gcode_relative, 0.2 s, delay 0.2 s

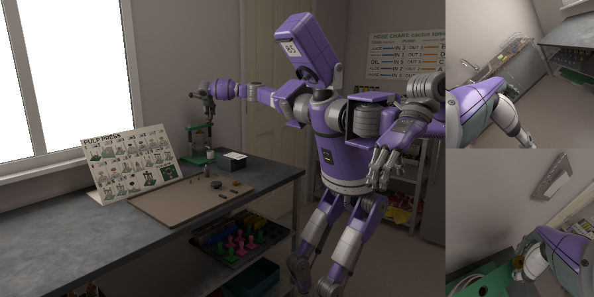R 180 -810 225, 0 -1 -100, -67 -75 1, 28, tips 12 24 124, 24 67 125, 5 68 126, -10 42 57. L 330 452 321, 0 0 -100, -100 -9 0, 96, tips 15 12 123, 21 -106 124, 4 -106 125, -13 -107 122. Base. Camera 980 881 611, -44 -85 -29, -88 47 -3

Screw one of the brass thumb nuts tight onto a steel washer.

T1 G91 G1 X-0.1 Y0.6 Z-1.2 A0.1 B-0.1 C22.2 S33.3
